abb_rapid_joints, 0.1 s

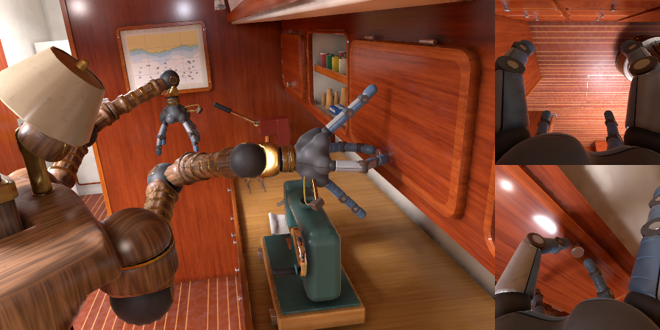R joints -49 95 52 144 131 60 22, 549 -513 1322, 70 -71 -6, 71 70 1, 46, tips 0 -33 179, 146 0 158, 0 33 179, -145 0 159. L joints 48 111 -81 59 104 -108 104, 780 468 1147, 0 0 -100, 0 -100 0, 195, tips 0 110 179, 110 0 179, 0 -110 179, -110 0 179. Torso joints 153. Camera -249 -853 1618, 70 63 -34, 65 -76 -8
T_ROB_R: MoveAbsJ [-48.7,95.2,51.5,144.1,130.7,59.9,22.1], vmax, fine, tool0;
T_ROB_R: g_MoveTo 46.4;
T_ROB_R: Set_thumb [0.0,-33.1,178.7];
T_ROB_R: Set_index [145.9,0.0,157.7];
T_ROB_R: Set_middle [0.0,32.9,178.7];
T_ROB_R: Set_ring [-144.8,0.0,158.8];
T_ROB_L: MoveAbsJ [48.3,111.0,-81.1,58.8,104.1,-107.9,104.4], vmax, fine, tool0;
T_ROB_L: g_MoveTo 195.4;
T_ROB_L: Set_thumb [0.0,109.8,178.8];
T_ROB_L: Set_index [109.8,0.0,178.8];
T_ROB_L: Set_middle [0.0,-109.7,178.9];
T_ROB_L: Set_ring [-109.8,0.0,178.8];
Set_torso [152.9];

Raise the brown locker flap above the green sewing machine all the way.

T_ROB_R: MoveAbsJ [-47.2,94.0,53.2,143.7,134.3,59.9,21.7], vmax, fine, tool0;
T_ROB_R: g_MoveTo 46.3;
T_ROB_R: Set_thumb [0.0,-33.1,178.6];
T_ROB_R: Set_index [145.1,0.0,158.1];
T_ROB_R: Set_middle [0.0,32.9,178.6];
T_ROB_R: Set_ring [-146.4,0.0,157.6];
T_ROB_L: MoveAbsJ [48.3,111.0,-81.1,58.7,104.1,-107.9,104.4], vmax, fine, tool0;
